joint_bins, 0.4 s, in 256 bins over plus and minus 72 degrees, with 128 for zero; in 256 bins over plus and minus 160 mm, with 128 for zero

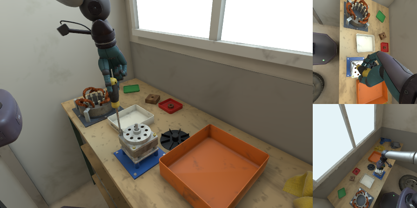R joints 42 18 20 107 3 51 -80, 418 -157 1117, -22 -41 -89, 53 71 -46, 32, tips 16 23 124, 24 69 125, 6 72 125, -10 42 57, -22 41 51. Torso joints 799. Base. Camera 221 -652 1360, 51 69 -51, 78 -62 -5

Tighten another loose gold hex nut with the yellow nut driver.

110 127 107 129 118 123 219 46 128 128 128 128 128 128 128 128 128 128 128 128 128 128 128 128 128 128 128
